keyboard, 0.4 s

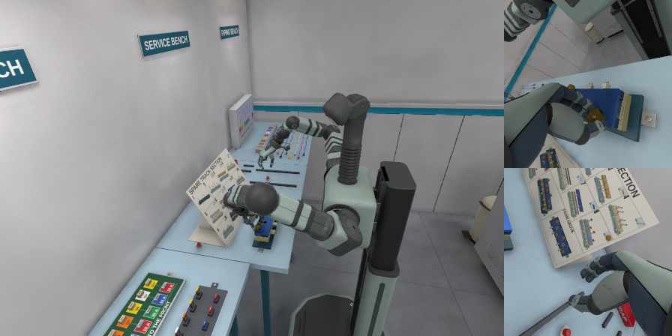R 39 696 1289, 0 100 0, -98 0 -19, 32, tips 13 17 105, 20 61 105, 5 62 105, -8 34 55. L -23 759 879, 0 100 0, -78 0 -62, 15, tips 18 -23 104, 17 -54 106, 3 -48 104, -8 -34 50. Base. Camera 842, -3 48 88, 100 6 0

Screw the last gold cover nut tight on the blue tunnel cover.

R> x1 L> w1 e27 x15 thumb -4 0 0 index 0 1 -1 middle 0 0 1 ring 0 -1 -1
